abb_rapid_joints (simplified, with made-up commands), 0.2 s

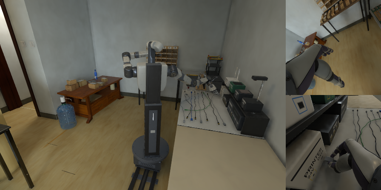R joints 31 49 38 35 -40 -100 150, 212 -853 40, -22 -58 -78, -93 36 0, 4, tips 16 32 124, 17 59 125, 6 45 62, -10 43 55, -22 42 51. L joints 108 9 -85 97 72 -94 86, 516 -71 322, 0 0 -100, -100 0 0, 96, tips 15 12 123, 21 -106 124, 4 -106 125, -13 -107 122, -28 -104 102. Torso joints 672. Base. Camera -1368 170 719, 92 -5 -39, -6 -100 -1
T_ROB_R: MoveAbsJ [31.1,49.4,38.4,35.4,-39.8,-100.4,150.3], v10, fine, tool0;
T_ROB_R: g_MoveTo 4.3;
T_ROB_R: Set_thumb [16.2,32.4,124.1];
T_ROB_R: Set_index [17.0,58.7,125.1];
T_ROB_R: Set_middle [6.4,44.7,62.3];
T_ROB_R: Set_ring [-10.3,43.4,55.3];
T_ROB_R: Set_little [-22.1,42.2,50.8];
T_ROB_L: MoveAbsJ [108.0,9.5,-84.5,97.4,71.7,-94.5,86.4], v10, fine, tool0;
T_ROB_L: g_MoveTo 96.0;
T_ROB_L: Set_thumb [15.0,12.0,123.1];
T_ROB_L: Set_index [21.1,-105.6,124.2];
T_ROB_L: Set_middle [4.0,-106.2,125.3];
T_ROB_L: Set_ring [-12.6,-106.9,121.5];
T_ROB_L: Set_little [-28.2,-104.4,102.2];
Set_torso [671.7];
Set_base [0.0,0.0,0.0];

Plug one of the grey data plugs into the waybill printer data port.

T_ROB_R: MoveAbsJ [31.4,49.6,38.3,34.8,-39.9,-100.2,150.4], v20, fine, tool0;
T_ROB_R: g_MoveTo 0.4;
T_ROB_R: Set_thumb [19.1,50.4,118.1];
T_ROB_R: Set_index [19.1,41.7,118.1];
T_ROB_R: Set_ring [-10.6,42.9,55.6];
T_ROB_R: Set_little [-21.7,42.2,50.9];
Set_base [-0.1,0.1,0.0];
